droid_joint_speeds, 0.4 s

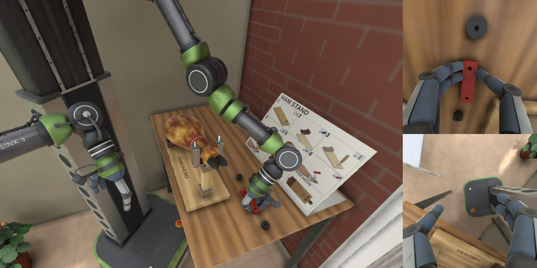R joints -76 -43 131 -39 -90 -105, 168 -157 164, -5 -19 -98, -100 4 4, 98, tips 0 -58 145, 12 57 147, -12 57 147. L joints -7 29 35 32 -89 48, 536 107 17, 0 0 -100, -66 -75 0, 20, tips 0 18 144, 12 -19 146, -12 -19 146. Torso joints 750. Base. Camera 552 -328 646, -37 70 -61, 88 47 0

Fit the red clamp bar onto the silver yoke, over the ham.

[0.00, 0.00, 0.00, 0.00, 0.00, 0.00, 0.22, 0.000, 0.000, 0.000, 0.000, 0.000, 0.000, 0.000, 0.000, 0.000, 0.04, -0.13, 0.59, 0.13, -0.39, 0.51, 0.96, 0.000, 0.000, -0.004, 0.000, 0.004, -0.003, 0.000, 0.004, -0.003, 0.000, 0.000, 0.000, 0.000]
